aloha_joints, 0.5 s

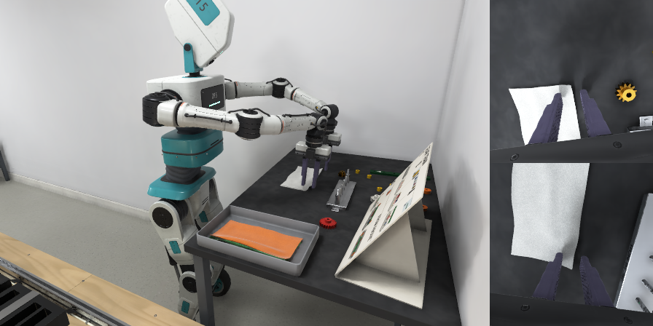R joints 81 -8 -90 46 85 -87 -28, 524 50 29, -7 0 -100, 99 -14 -7, 32. L joints 91 33 -109 68 -80 77 -65, 554 256 29, -7 1 -100, 99 -14 -7, 32. Torso joints 393. Base. Camera 658 -1074 538, -32 88 -35, 94 33 -3
[1.596, 0.581, -1.899, 1.185, -1.398, 1.351, -1.140, 0.25, 1.406, -0.134, -1.565, 0.802, 1.489, -1.519, -0.489, 0.25, 0.393, 0.000, 0.000, 0.000]

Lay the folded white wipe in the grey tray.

[1.569, 0.574, -1.903, 1.170, -1.408, 1.328, -1.145, 0.25, 1.381, -0.140, -1.571, 0.784, 1.475, -1.498, -0.498, 0.25, 0.393, 0.000, 0.000, 0.000]
